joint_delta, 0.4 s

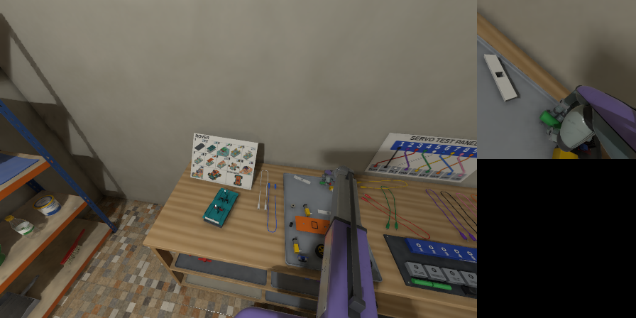R joints 19 78 307 17 -44 -28, 889 -240 819, -1 0 -100, 100 0 -1, 13, tips 15 34 121, 24 62 123, 6 62 123, -9 31 76, -18 31 68. Torso joints 691. Base. Camera 44 184 1680, 75 13 -65, 17 -99 0

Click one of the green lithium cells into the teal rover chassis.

R500500500500500500487t504528486i497486496m500485493r500498494l502498494 B500500500
